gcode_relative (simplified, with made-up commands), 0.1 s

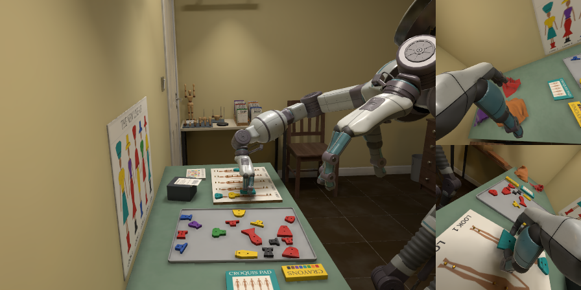R 640 -347 30, 0 3 -100, 0 100 3, 24, tips 24 28 133, 25 89 135, 9 55 79. L 498 416 403, 2 1 -100, -94 -35 -3, 119, tips 22 14 152, 30 -130 154, 6 -130 154. Base. Camera 783 1053 645, -1 -96 -26, -100 1 -2

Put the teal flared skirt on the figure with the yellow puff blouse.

T1 G91 G1 X-1.1 Y-0.5 Z-1.1 A0.0 B0.0 C-0.5 S8.7
